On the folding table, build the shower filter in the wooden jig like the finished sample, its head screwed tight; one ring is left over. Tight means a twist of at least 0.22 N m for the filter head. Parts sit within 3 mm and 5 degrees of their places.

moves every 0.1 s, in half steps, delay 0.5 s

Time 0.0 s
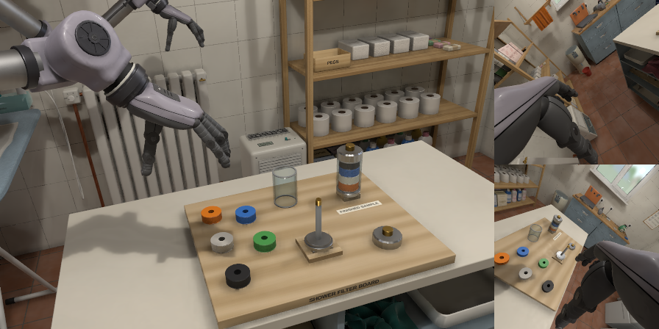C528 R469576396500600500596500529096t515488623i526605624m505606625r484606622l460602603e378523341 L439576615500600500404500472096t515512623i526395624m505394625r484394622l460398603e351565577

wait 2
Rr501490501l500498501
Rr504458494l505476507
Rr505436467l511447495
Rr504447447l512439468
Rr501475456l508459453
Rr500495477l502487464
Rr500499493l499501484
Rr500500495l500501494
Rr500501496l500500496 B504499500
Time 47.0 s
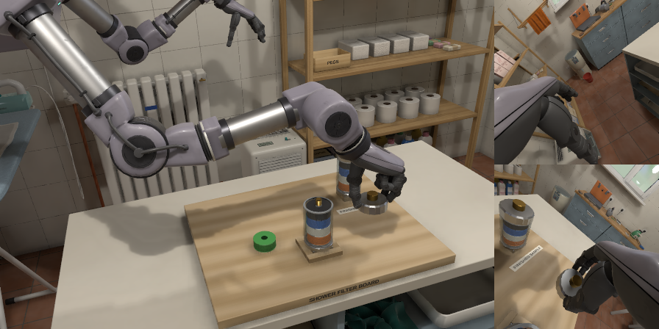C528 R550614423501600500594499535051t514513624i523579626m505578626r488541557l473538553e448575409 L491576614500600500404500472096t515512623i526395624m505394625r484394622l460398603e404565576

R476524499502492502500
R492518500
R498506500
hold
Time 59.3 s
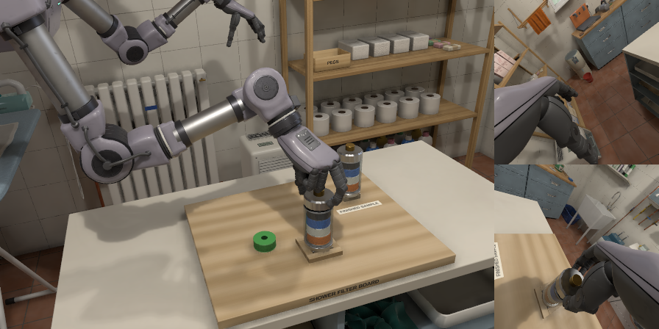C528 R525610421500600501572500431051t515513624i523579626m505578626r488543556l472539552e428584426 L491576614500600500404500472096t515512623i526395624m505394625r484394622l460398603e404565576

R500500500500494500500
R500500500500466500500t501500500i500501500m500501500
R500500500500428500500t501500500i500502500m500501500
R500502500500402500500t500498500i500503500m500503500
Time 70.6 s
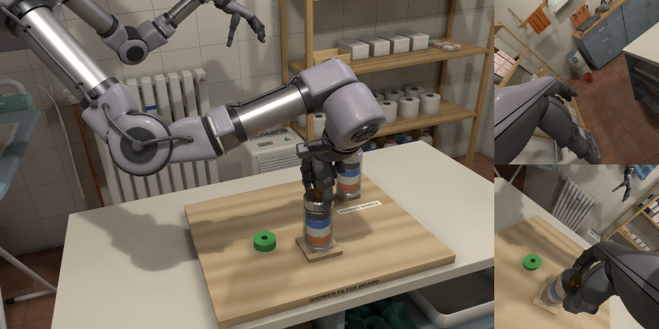C528 R526611422501600500475501597053t515512624i524581626m505580626r489540566l473538560e455567397 L491576614500600500404500472096t515512623i526395624m505394625r484394622l460398603e404565576

R498500500500598498500l500500498
R498500500500612498500r500500497l500500498
R500500500502616498500
R500500500502616498500r500501497l500501498
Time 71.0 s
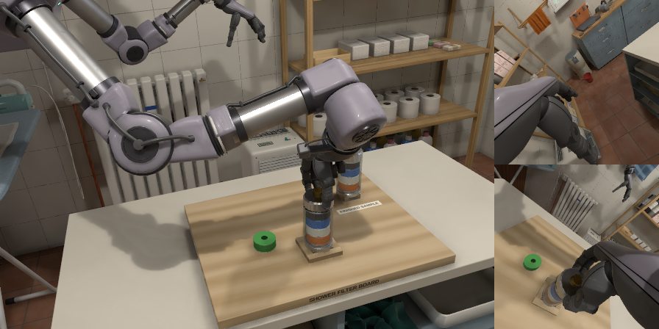C528 R526611422500600499475501597051t515514624i523580625m505579625r489540564l473538558e455567397 L491576614500600500404500472096t515512623i526395624m505394625r484394622l460398603e404565576

R500500500500616498500
R500500502500616498500
R500500500500616498500t503519497r500501499l500501498
R502500500498616498500
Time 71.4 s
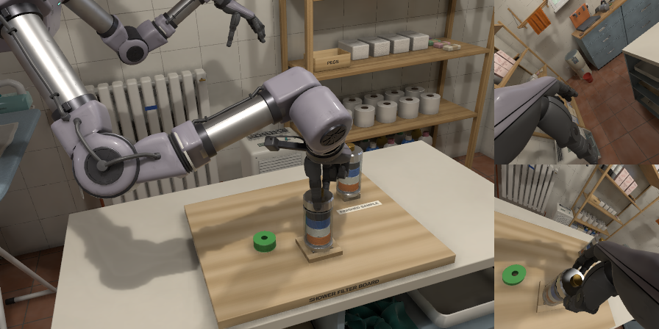C528 R526611421500600498535502594050t514514624i523580625m505579625r489540560l473538555e441572388 L491576614500600500404500472096t515512623i526395624m505394625r484394622l460398603e404565576

R502500500498614500500
R500498502498616500500r500501499l500501499
R500498502496618499500
R502500502496616499500
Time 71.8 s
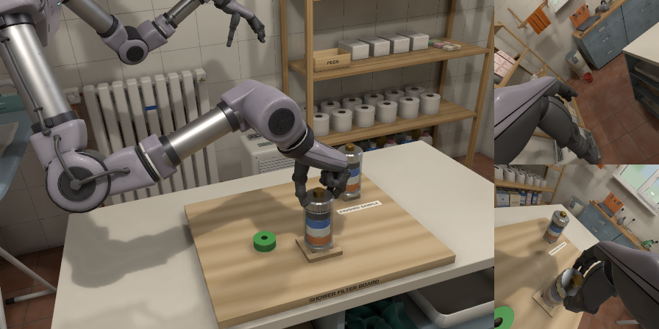C528 R525611421499600500592501538050t514514624i523580625m505579625r488541557l473539553e427581397 L491576614500600500404500472096t515512623i526395624m505394625r484394622l460398603e404565576

R502500500498616500500
R502498500498614500500
R500498500498594502500t502511499i500495500m500495499
R500498500498554502500t500501500i500499500m500499500
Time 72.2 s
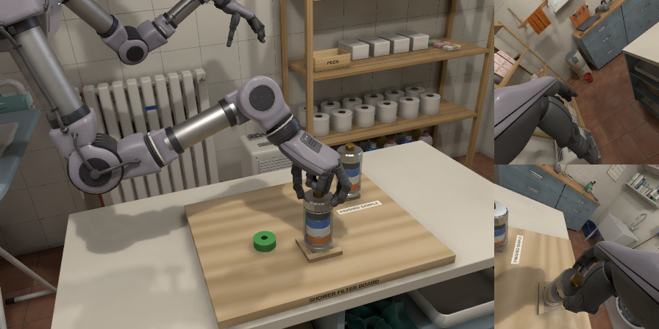C528 R525611421500600501590501457050t514513624i523579625m505578625r488542556l472540551e426585421 L491576614500600500404500472096t515512623i526395624m505394625r484394622l460398603e404565576

R500498500t500499500i500501500m500501500
R500498500498494500500
R500500500500466500500t501500500i500501500m500501500
R500502500500428502500t500499500i500501500m500501500
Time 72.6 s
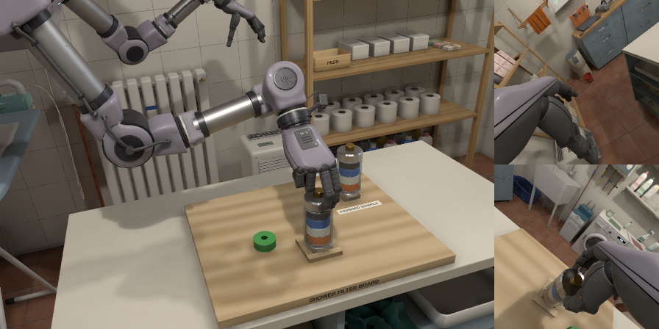C528 R525611421501600501539501408050t514513624i523579625m505578625r488543556l472540551e438579434 L491576614500600500404500472096t515512623i526395624m505394625r484394622l460398603e404565576

R500500500500402502500t500498500i500503500m500502500
R500500500498392500500t500498500m500502500
R500500498500390498500i500501500
R500500498500388498500t501500500m500501500r500499503l500499503
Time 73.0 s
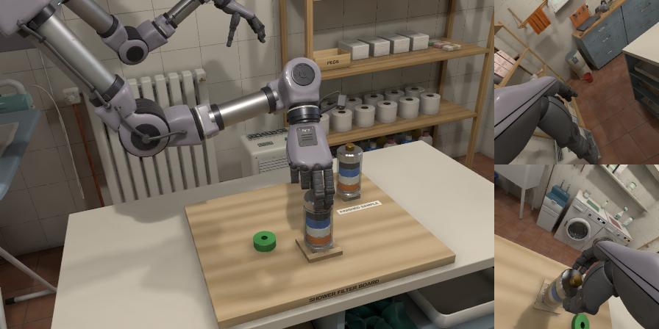C528 R526611421501600500508500400054t514511624i524581626m505580626r488543556l472540551e443576436 L491576614500600500404500472096t515512623i526395624m505394625r484394622l460398603e404565576

R500498498500386500500t500501500r500499505l501498505
R500500500500388500500t500501500r500499506l501498506
R500500502502388500500r500499506l500499505
R500500500502388500500r500499505
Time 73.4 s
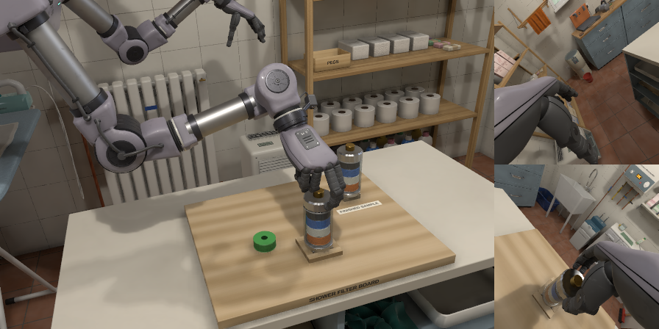C528 R526611421500600500565500424058t514510624i524583626m505582626r488543556l472540551e431582430 L491576614500600500404500472096t515512623i526395624m505394625r484394622l460398603e404565576

R502498500502388500500l500500502
R500498500502388500500
R500498500503388503500r500500501
R500498500503386503500
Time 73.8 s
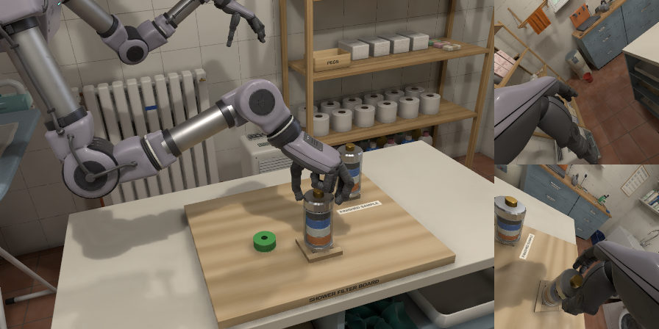C528 R526611421500600499600500495058t515510624i524583626m505583626r488541560l473538555e424584411 L491576614500600500404500472096t515512623i526395624m505394625r484394622l460398603e404565576

R502496498502388500500
R500498500502386502500
R500498502502408502500t500503500i500497500m500497500
R500496502502446502500t500505500i500495500m500495500
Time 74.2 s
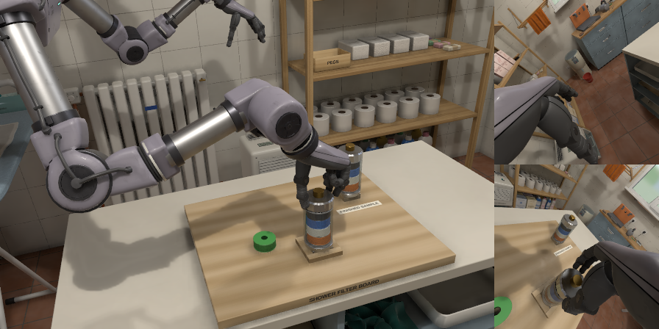C528 R526611422501600498573501568058t515510624i524583626m505583626r489540565l473538559e431578390 L491576614500600500404500472096t515512623i526395624m505394625r484394622l460398603e404565576

R498498500500480502500t500505500m500495500
R500500500500494502500t500499500i500500499m500498500
R500500500t500506500i500497500m500497499
Rt501514498i500494499m500494498r500500497l500500498
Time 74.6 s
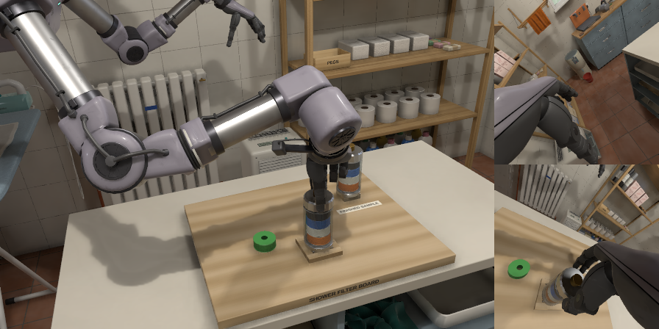C528 R526611421501600499500501600058t515510624i524583626m505583626r489540566l473538559e449570392 L491576614500600500404500472096t515512623i526395624m505394625r484394622l460398603e404565576

Rt501521497i499490499m500491497
R500500500500520500500t502527495i499487498m500487497r500500497l500500498
R500500500500564500500t502531493i499485498m500485496r500500497l500500498
R498500500500600500500t503532493i499483498m500483496l500500498
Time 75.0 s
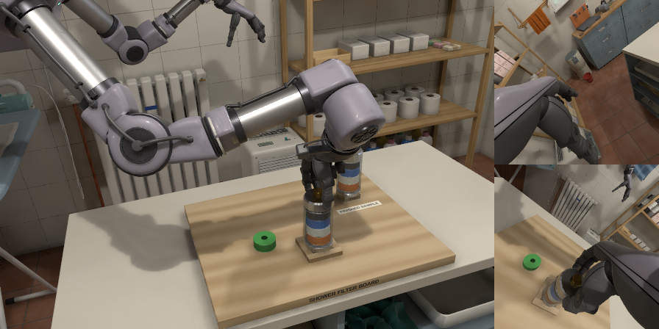C528 R526611422501600500475500597054t515511624i524581625m505580626r489540566l473538559e455567397 L491576614500600500404500472096t515512623i526395624m505394625r484394622l460398603e404565576

R498500500500612498500r500500497l500500498
R500500500500614498500t504532492i499483497r500501497l500500498
R500500500502616498500l500501498
R500500500502616498500r500501497l500501498
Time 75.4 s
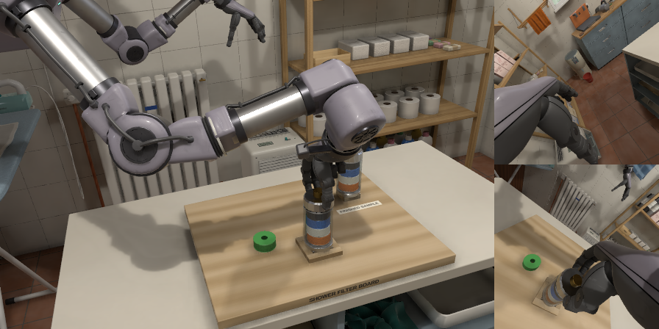C528 R526611422500600500476500597051t515513624i523580625m505579625r489540563l473538557e454568396 L491576614500600500404500472096t515512623i526395624m505394625r484394622l460398603e404565576

R500500500500614498500
R500500500498616498500r500501498l500501498
R500500500498618498500
R500498500498618498500
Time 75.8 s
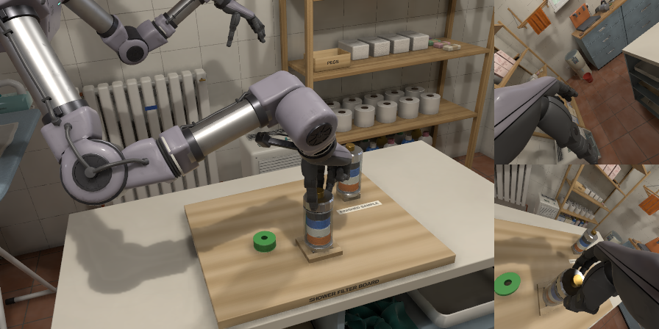C528 R526611421499600499553501585050t514514624i523579625m505578625r488541559l473538555e437574387 L491576614500600500404500472096t515512623i526395624m505394625r484394622l460398603e404565576

R500498500498614500500
R500498502498616500500
R502500502496614499500
R502500502496618501500
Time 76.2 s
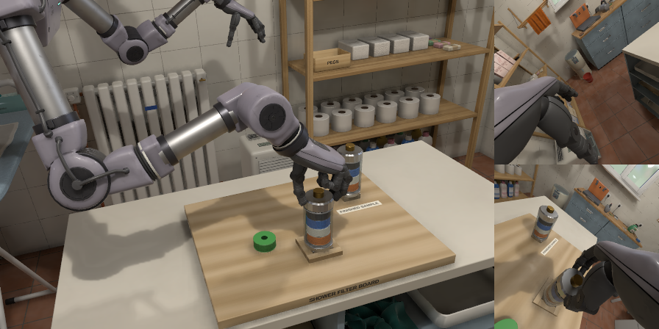C528 R525611421499600501598501519050t514514624i523579625m505578625r488542556l473539553e425583403 L491576614500600500404500472096t515512623i526395624m505394625r484394622l460398603e404565576

R502498500498616502500
R500498500498596500500t503518497i499491499m500491498
R500498500498552500500t500502500i500499500m500499500
R500498500498516502500t500499500i500501500m500501500
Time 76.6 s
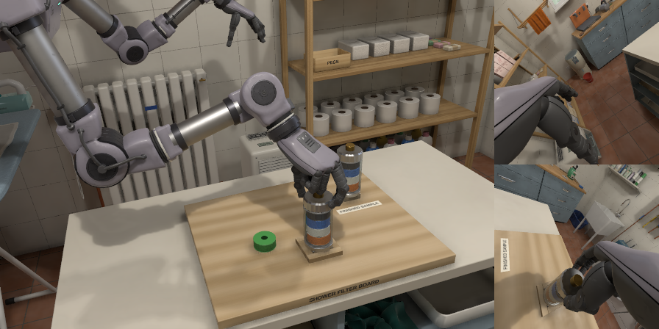C528 R525611421500600501586501448050t514514624i523579625m505579625r488542556l472540551e427584425 L491576614500600500404500471096t515512623i526395624m505394625r484394622l460398603e404565576

R500498500498494502500
R500500500500468500500t501500500i500501500m500501500
R500500500500430500500i500501500
R500500500500400500500t500496500i500504500m500504500
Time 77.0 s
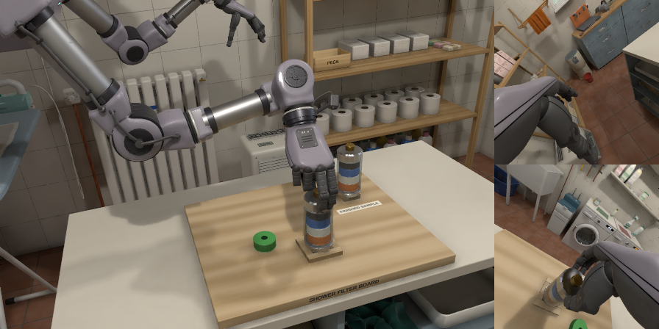C528 R526611422501600501520501402050t513514624i523579625m505579625r488542556l472540551e442577436 L491576614500600500404500472096t515512623i526395624m505394625r484394622l460398603e404565576

R500500500500390500500t500496500i500505500m500504499r500498504l500499503
R500500498500390500500t501498500i500503500r500499505l501498505
R500500498498386500500i500501500m500500499r500499505l501498506
R500500500500388498500t501502500i500498500m500499500r500499506l500499505
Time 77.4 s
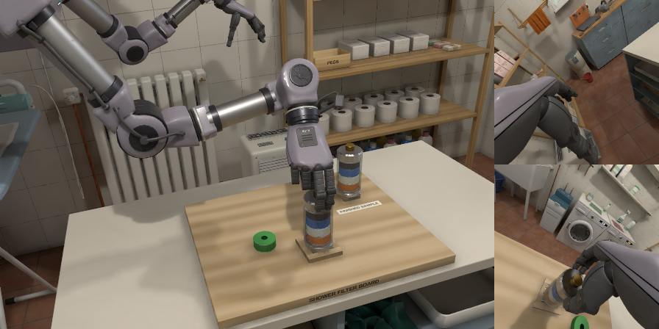C528 R526611422501600500516500401054t514511624i524581625m505581626r488542556l472540551e441577436 L491576614500600500404500472096t515512623i526395624m505394625r484394622l460398603e404565576

R500498500502388498500r500499505
R500498500502386500500l500500502
R500498500500390500500r500500502
R500500500502388500500
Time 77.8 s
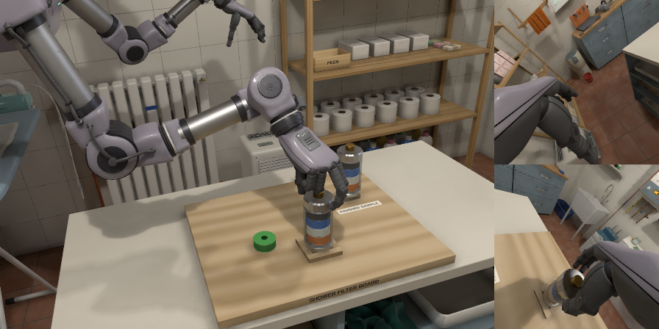C528 R526611422500600500579500439062t514508624i524585625m505585625r488541559l473539554e428584426 L491576614500600500404500472096t515512623i526395624m505394625r484394622l460398603e404565576

R500500500502390502500
R502498498502388502500
R500498500502388502500
R500498498504388501500
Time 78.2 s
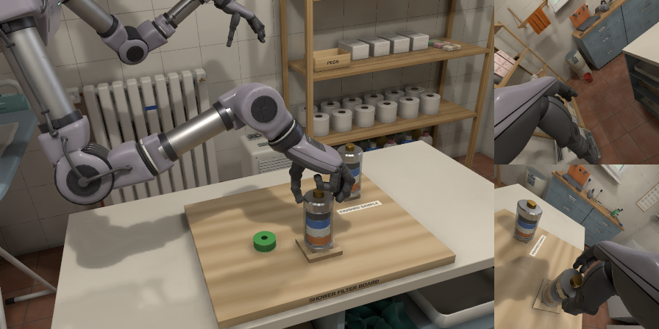C528 R526611421500600499599500515059t515510624i524584625m505584625r489540565l473538559e424583405 L491576614500600500404500472096t515512623i526395624m505394625r484394622l460398603e404565576

R500498500503388503500
R502496500502406502500t500503500i500497500m500497500
R501496504502444502500t500505500i500495500m500495500
R498500500500478502500t500505500
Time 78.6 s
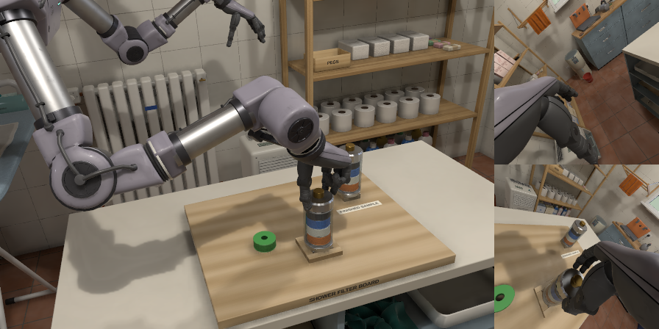C528 R526612422500600498566501575059t515510624i524584625m505584625r489540566l473537559e435575388 L491576614500600500404500472096t515512623i526395624m505394625r484394622l460398603e404565576

R498500500t499500500i500495500m500495500
Rt500505500i500498500m500498500
Rt501517498i499492499m500493498r500500498l500500498
Rt502530494i499487498m500488497r500500497
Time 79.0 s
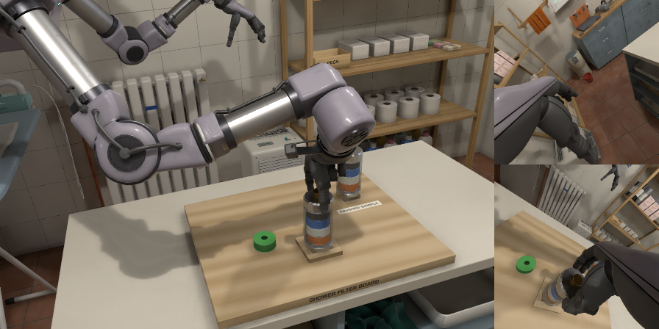C528 R526611422501600500485500599058t515510624i524583625m505583625r489540566l473537559e453568395 L491576614500600500404500472096t515512623i526395624m505394625r484394622l460398603e404565576

R500500500500520500500t502533492i499485497m500486496l500500497
R500500500500564500500t502533492i499483497m500484496r500500497
R498500500500598500500t503532492r500500497l500500498
R498500500502610498500l500500498
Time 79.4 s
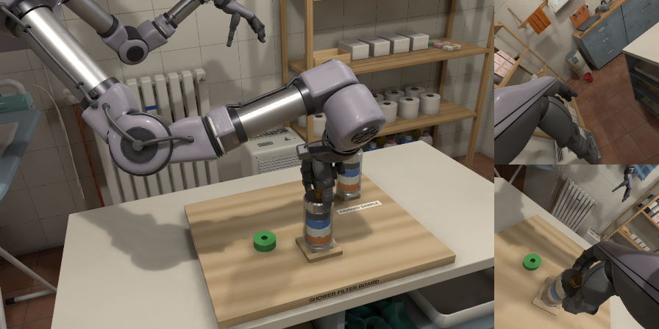C528 R526611422501600500476500597053t515511624i523580625m505579625r489540566l473537559e455567397 L491576614500600500404500472096t515512623i526395624m505394625r484394622l460398603e404565576

R500500500502614498500t505532492r500500497l500500498
R502500502500614498500
R502500502500614498500r500501497l500501498
R502498502501616496500
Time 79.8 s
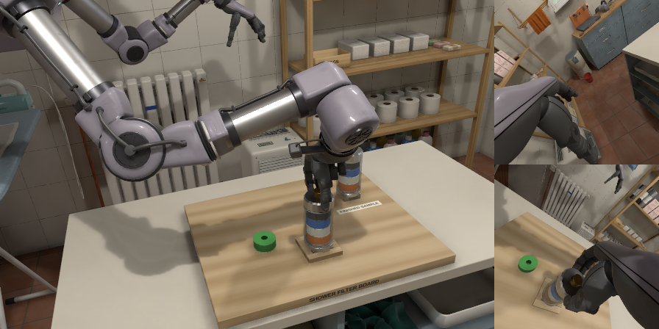C528 R526611422500600499487501599050t514514624i523579625m505579625r489540563l473537557e450569393 L491576614500600500404500472096t515512623i526395624m505394625r484394622l460398603e404565576

R502498500500614498500
R502498502498616498500r500501498l500501498
R502498500498616498500
R502498502498616498500
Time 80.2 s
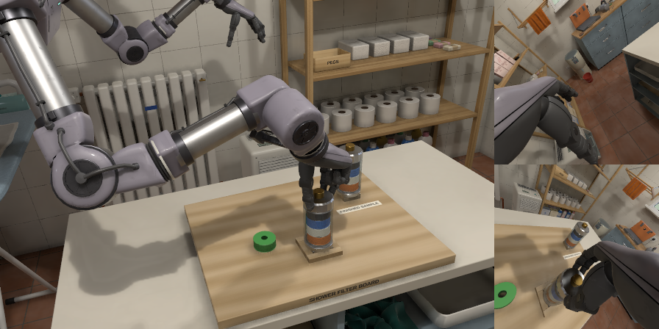C528 R526612421499600499569501572049t514514624i523579625m505579625r489540559l473537554e433577389 L491576614500600500404500472096t515512623i526395624m505394625r484394622l460398603e404565576

R502498500498616500500
R502498500496616499500
R502498500496614499500
R502498500498614500500
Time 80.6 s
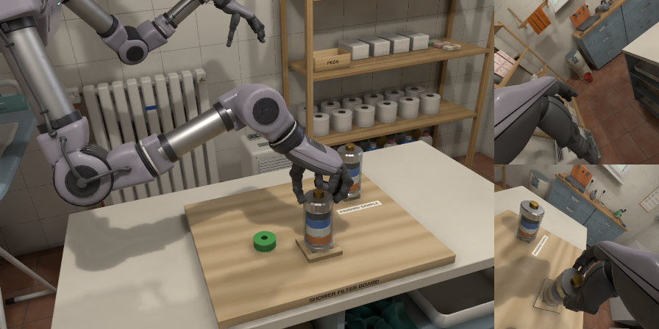C528 R525612421499600501600501498050t514514624i523579625m505579625r488541557l473539553e424584409 L491576614500600500404500472096t515512623i526395624m505394625r484394622l460398603e404565576

R502498500498596500500t503518497i499490499m500491498r500501500l500501500
R502498500498556502500t500502500i500499500m500499500r500501500l500501500
R500498500498518502500t500499500i500501500m500501500r500499500l500499500
R498498500498494502500r500499500l500499500
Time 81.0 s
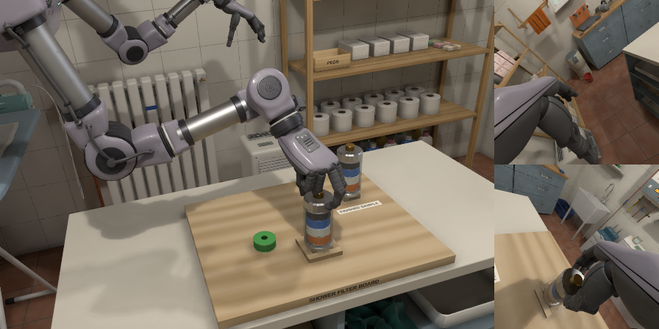C528 R525612421500600501565501424049t514514624i523579625m505579625r488542556l472539551e430583429 L491576614500600500404500471096t515512623i526395624m505394625r484394622l460398603e404565576

R500500500500468502500t501500500i500501500m500501500
R500500500500430500500i500501500
R500500500500402500500t500496500i500504500m500504500
R498500500498392500500
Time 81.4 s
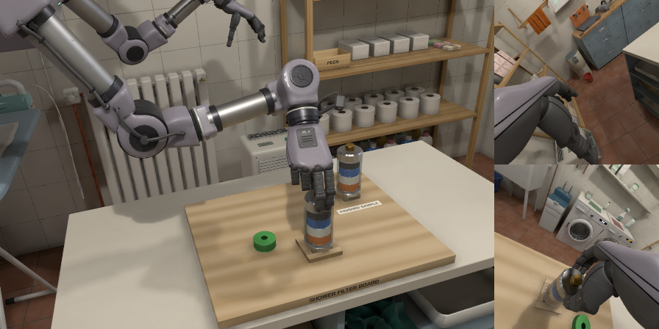C528 R526612422501600501509500400050t514514624i523579625m505579625r488542556l472540551e443576436 L491576614500600500404500472096t515512623i526395624m505394625r484394622l460398603e404565576

R500500498500392500500m500504500
R500500498500390500500i500501500m500501500r500499504l500499503
R500500498500390498500t500501500i500499500m500499500r500499505l500499505
R500498500500392498500i500498500m500498500r500500507l500500506
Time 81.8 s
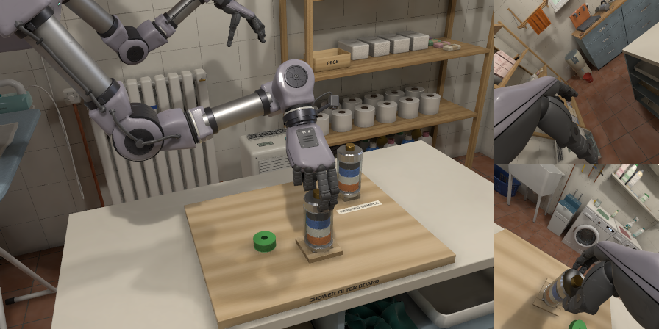C528 R526611422500600500530500405055t515511624i524581625m505581625r488542556l473539551e438579435 L492576614500600500404500472096t515512623i526395624m505394625r484394622l460398603e404565576

R500500500502390500500r500499506l500499505
R500500500502390500500t500501500i500499500r500499505
R500498500502392500500
R500498500502392500500t500501500l500500501
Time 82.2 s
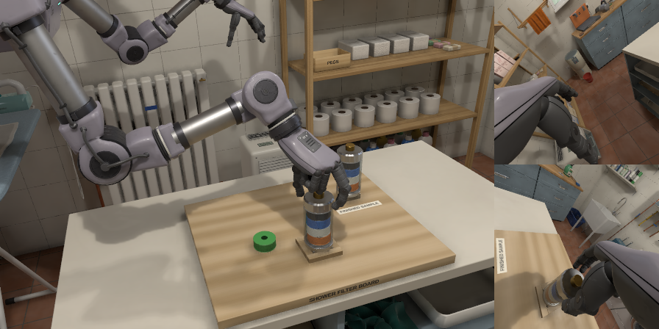C528 R526612421499600499589500454062t514508624i524585625m505585625r488541556l473539552e426584423 L491576614500600500404500472096t515512623i526395624m505394625r484394622l460398603e404565576

R502498500502410500500t500503500i500497500m500497500
R500498500502446500500t500505500i500495500m500495500
R500500502502478502500t500505500m500495500
R500500500502494502500t501500500i500495500m500495500
